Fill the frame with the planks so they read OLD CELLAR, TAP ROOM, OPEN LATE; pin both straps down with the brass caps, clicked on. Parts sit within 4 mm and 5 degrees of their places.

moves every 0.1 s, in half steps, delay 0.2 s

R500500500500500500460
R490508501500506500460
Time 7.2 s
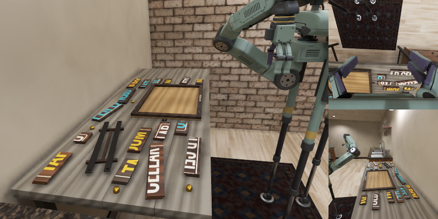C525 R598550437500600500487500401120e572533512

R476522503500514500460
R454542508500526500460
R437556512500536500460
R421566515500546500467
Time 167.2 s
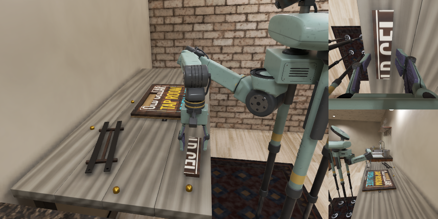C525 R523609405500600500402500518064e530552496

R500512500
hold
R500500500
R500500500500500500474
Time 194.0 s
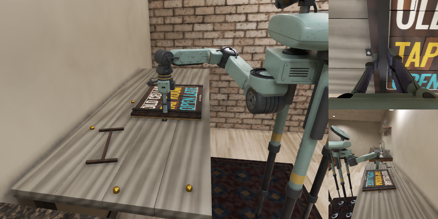C525 R499609487500600499518501598021e580559526

hold
R500500500500500500517
hold
hold
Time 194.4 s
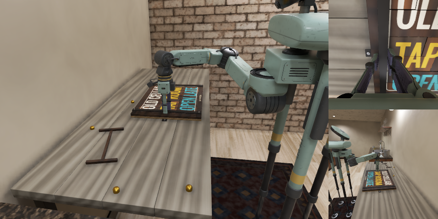C525 R499609487500600499518501598023e580558526

hold
hold
hold
R500494500
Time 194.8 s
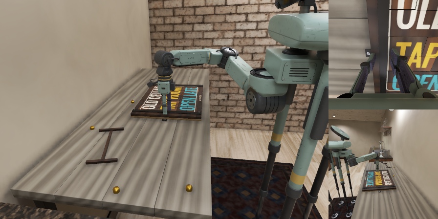C525 R499609487500600499518501598039e580558526

R500482500
R497470490500496500500
R491466471500488500500
R482470443500478500500
R473480416500470500500
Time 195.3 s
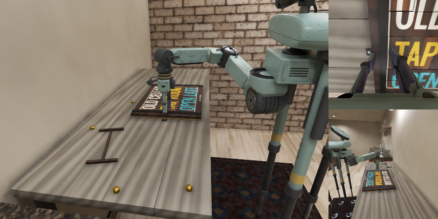C525 R499605486500600499516501599039e578556525

R467490397500462500500
R463494384500456500500
R462498380500454500500
R463500377500454500500
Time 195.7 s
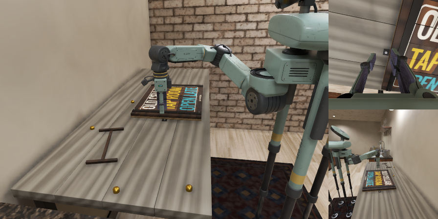C525 R494601470500600500496500600039e567554521

R462500376498454501500
R460500374498454501500
R461500376499454503500
R461500376499454503500
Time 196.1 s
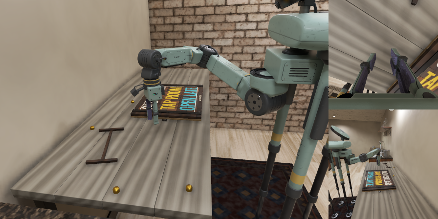C525 R486601445501600500464500593039e547552510

R460500374499452503500e415510410
R460500374498452501500e418514402
R460500374500452500500
R458500375501454502500
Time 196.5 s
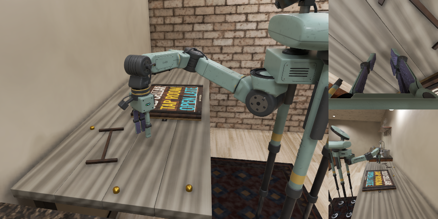C525 R477601416500600500432500573039e524554488

R460500374499454503500
R460500374499452503500
R461504384499456503500
R466508402499462503500
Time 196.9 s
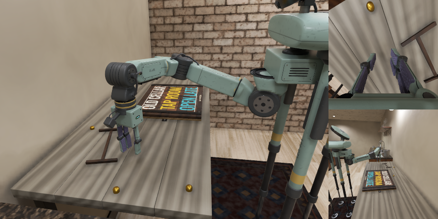C525 R469601390501600500411501546039e512555463

R473514422499468503500
R479520442498478501500
R487522464498488501500
R493520485
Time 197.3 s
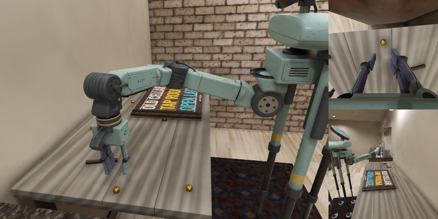C525 R463602372501600500403501523039e509557448

R497514499
hold
R498502501
hold
